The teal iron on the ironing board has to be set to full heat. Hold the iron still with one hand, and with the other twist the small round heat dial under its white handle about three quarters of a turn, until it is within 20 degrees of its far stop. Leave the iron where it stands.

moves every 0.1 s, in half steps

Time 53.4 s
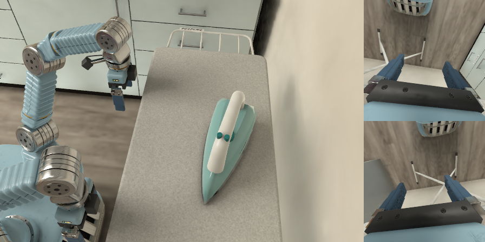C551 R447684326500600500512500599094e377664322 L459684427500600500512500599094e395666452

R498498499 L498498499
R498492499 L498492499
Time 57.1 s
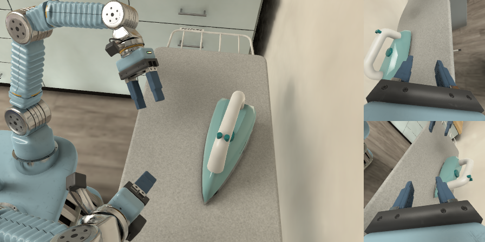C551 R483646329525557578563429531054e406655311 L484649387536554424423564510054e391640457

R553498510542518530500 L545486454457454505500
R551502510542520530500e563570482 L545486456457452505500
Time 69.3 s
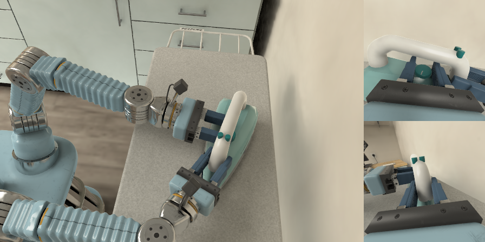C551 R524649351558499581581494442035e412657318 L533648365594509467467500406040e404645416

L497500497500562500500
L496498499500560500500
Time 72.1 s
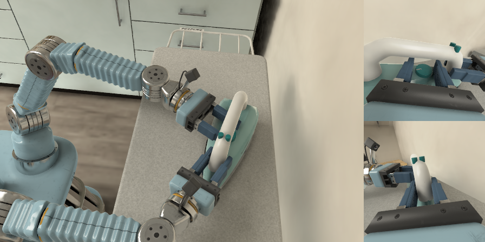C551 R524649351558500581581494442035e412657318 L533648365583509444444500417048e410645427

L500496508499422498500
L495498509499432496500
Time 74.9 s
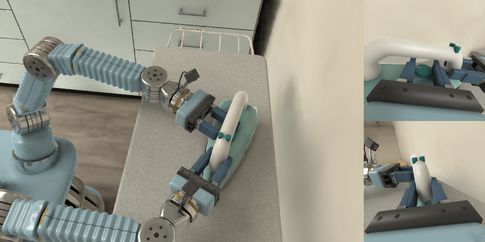C551 R524649351558500581581494442035e412657318 L532648364577509436436500423040e411646427

L498500501500540500500
L499500502500518500510
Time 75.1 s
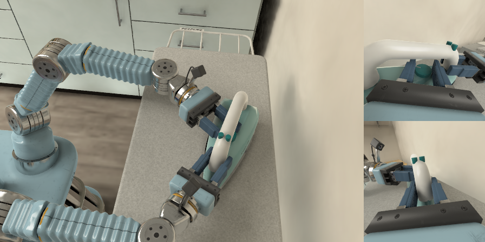C551 R524649351558499581581494442035e412657318 L532648364566509426425500433040e416649429

L501500504500490500508
L502496501500462500500
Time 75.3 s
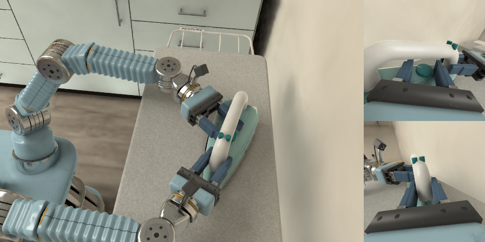C551 R524649351558499581581494442035e412657318 L532648365566509426426500433048e416649429

L503496503502440501500
L502496507500428500500
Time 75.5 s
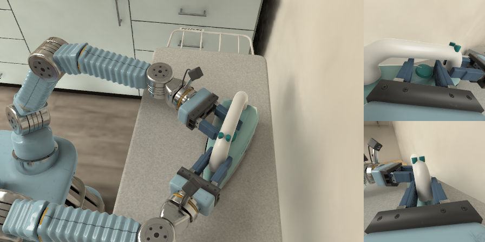C551 R524649351558500581581494442035e412657318 L533648365578509439438500421048e411646427

L500494508499422498500
L497496510499426496500
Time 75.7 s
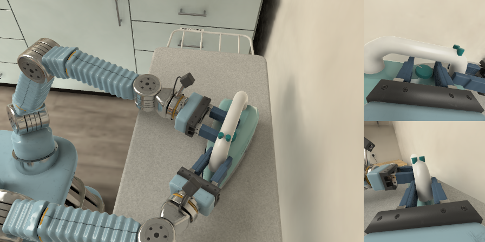C551 R524649351558500581581494442035e412657318 L533648366591508460459500409048e407645423

L496498507499436496500
L498498508499460496489
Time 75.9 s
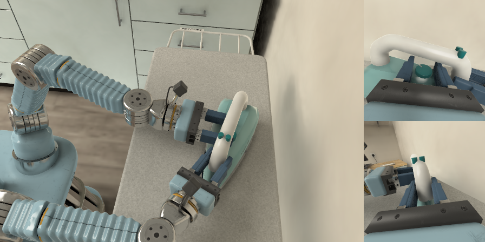C551 R524649351558500581581494442035e412657318 L533648366598507480480500402048e405645416

L499498502500494500500
L500498500501526502500
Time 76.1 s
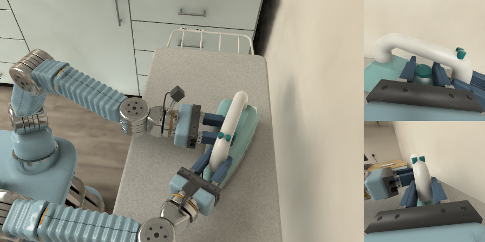C551 R524649351558500581581494442035e412657318 L533648366599507485485500401040e405646414

L500498500501546504500e507492545
L500498500501556502500e508496539
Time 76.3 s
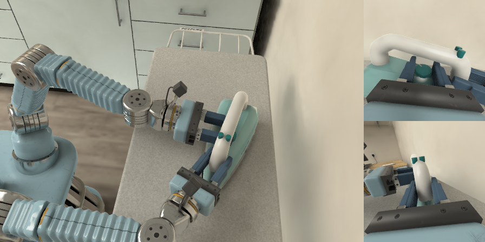C551 R524649351558500581581494442035e412657318 L533648365595508471471500404041e406645419

L498498499499558502496e522504541
L498498499500560500500
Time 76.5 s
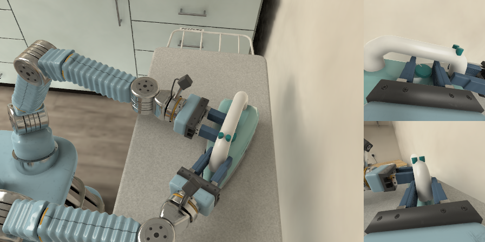C551 R524649351558500581581494442035e412657318 L533648365588509453453500412041e407645423

L498498499500558500500
L496498501500554500500
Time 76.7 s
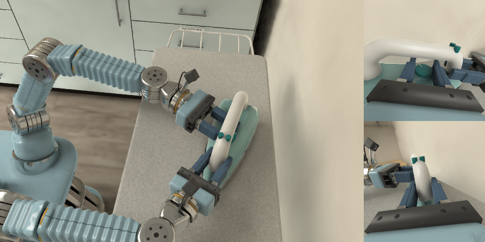C551 R524649351558500581581494442035e412657318 L532648364577509437437500423041e411647427

L498500501502540501500
L497500503502526501500
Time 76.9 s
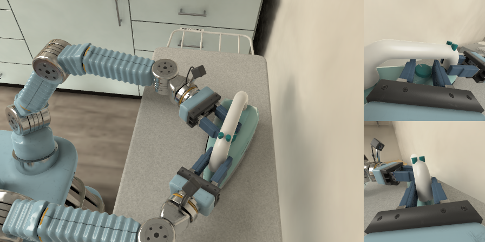C551 R524649351558500581581494442035e412657318 L532648364566509426425500433041e416649428

L499500504
L499500504500504500500
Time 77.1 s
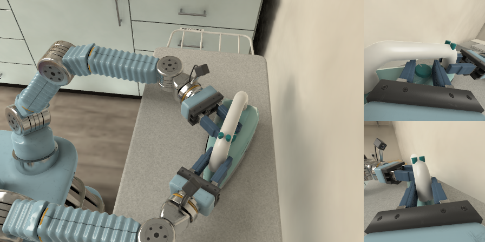C551 R524649351558500581581494442035e412657318 L532648364562509422422500437041e418651428

hold
hold
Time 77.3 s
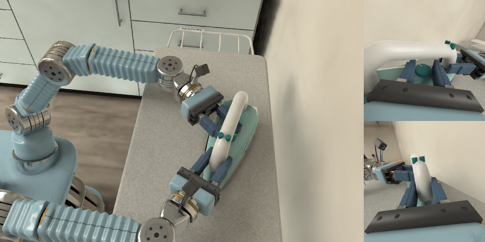C551 R524649351558500581581494442035e412657318 L532648364562509422422500437041e418651428

R498498501500500500500 L498498501500500500500
hold
hold
hold
R498496501 L498496501
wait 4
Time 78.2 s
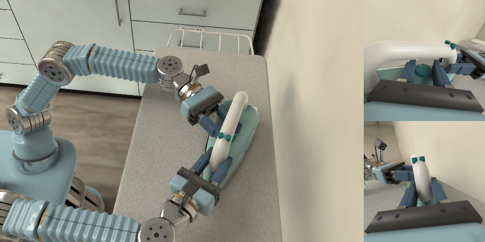C551 R524649351558500581581494442035e412657318 L532648364562509422422500437041e417650428

R498496501500500500519 L498496501500500500513
hold
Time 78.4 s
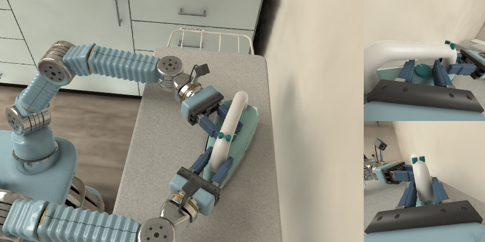C551 R524649351558500581581494442046e412657318 L532648364562509422422500437051e417650428

hold
hold
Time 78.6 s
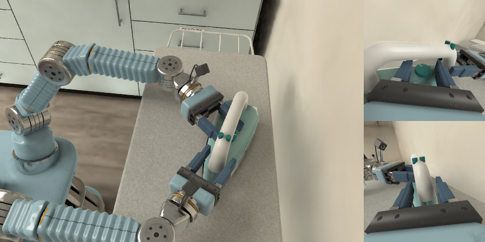C551 R524649351558500581581494442054e412657318 L532648364562509422422500437054e417650428

R495500495 L495498505
R487502486 L490498514
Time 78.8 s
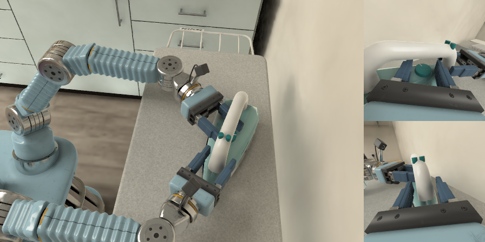C551 R524650350558500581581494442054e411657318 L532648365562509422422500437054e417650428

R477500471 L480498530
R466496456 L465496545
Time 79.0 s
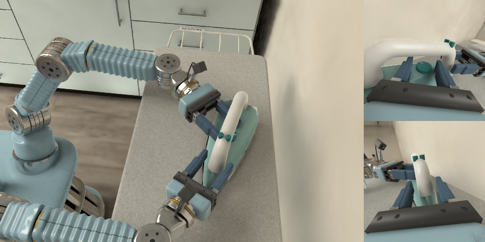C551 R522650347558499581581494442054e410656317 L530648367562509422422500437054e416649430

R456490441 L453490560
R448480430 L443480568
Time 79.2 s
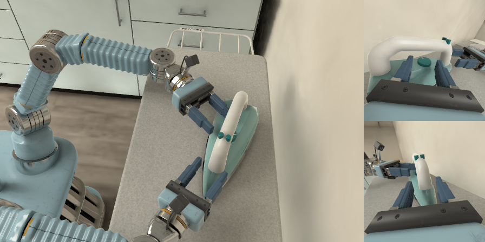C551 R518649341558499581581494442054e407654314 L525647373562508422422500437054e411646435

R445468425 L440468571
R448458430 L443458568
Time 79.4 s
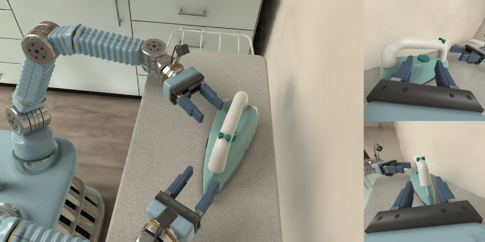C551 R513646334559499581581494442054e403653311 L519644380562508422422500437054e405643441

R455456443 L453456558
R467462460 L466462543
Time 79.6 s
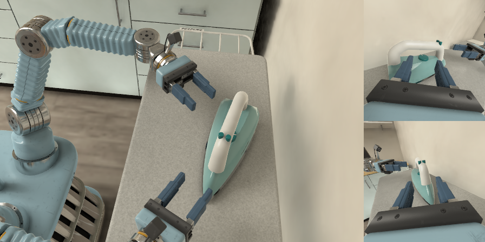C551 R509642329558500581581494442054e400652309 L515640385562508422422500437054e401641445

R480474476 L479474525
R490486489
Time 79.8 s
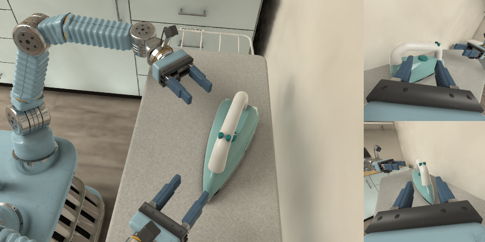C551 R507640327558500581581494442054e399651308 L514638387562509422422500437054e398640447

L497494503
hold
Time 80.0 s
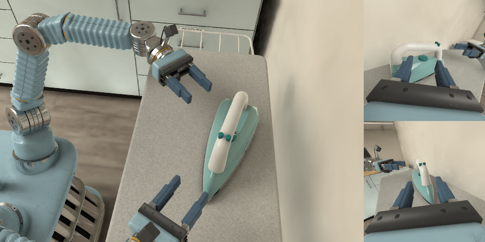C551 R507640326558500581581494442054e399651308 L514638388562509422422500438054e398640447

hold
hold
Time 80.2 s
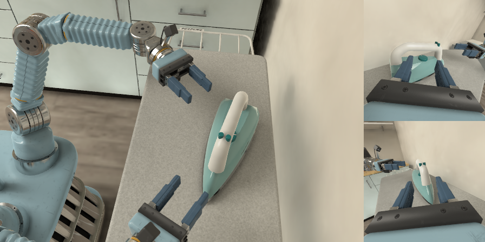C551 R507640326558500581581494442054e399651308 L514638388562509422422500438054e398640447

hold
hold
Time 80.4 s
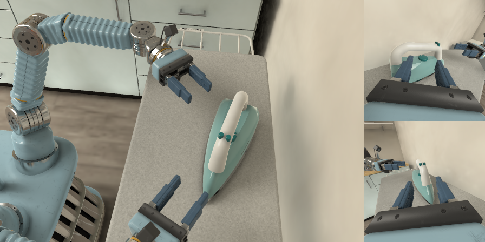C551 R507640326558500581581494442054e399651308 L514638388562509422422500438054e398640447

L498496501
hold
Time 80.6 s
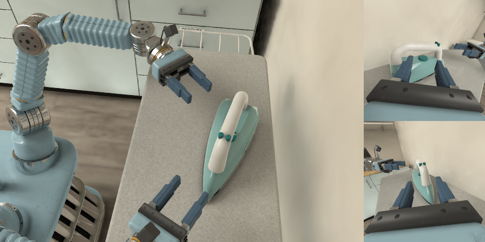C551 R507640326558500581581494442054e399651308 L514638388562509422422500438054e398640447

hold
hold
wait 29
done
